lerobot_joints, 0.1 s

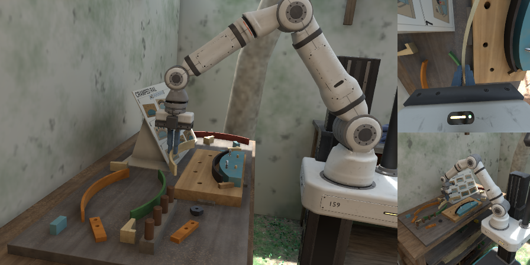R joints 76 32 97 0 51 98, 196 -539 134, 1 0 -100, -10 100 0, 6. Torso joints 469. Base. Camera 1165 -223 457, -94 -23 -25, -26 96 7
{"j1.pos": 76.0, "j2.pos": 31.8, "j3.pos": 96.9, "j4.pos": 0.4, "j5.pos": 51.1, "j6.pos": 98.2, "grip.pos": 6, "t1.pos": 469.0, "forward.pos": 0.0, "left.pos": 0.0, "turn_left.pos": 0.0}

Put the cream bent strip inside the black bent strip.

{"j1.pos": 79.9, "j2.pos": 25.6, "j3.pos": 107.2, "j4.pos": 0.2, "j5.pos": 47.3, "j6.pos": 94.4, "grip.pos": 0, "t1.pos": 469.0, "forward.pos": 0.2, "left.pos": 0.0, "turn_left.pos": 0.0}
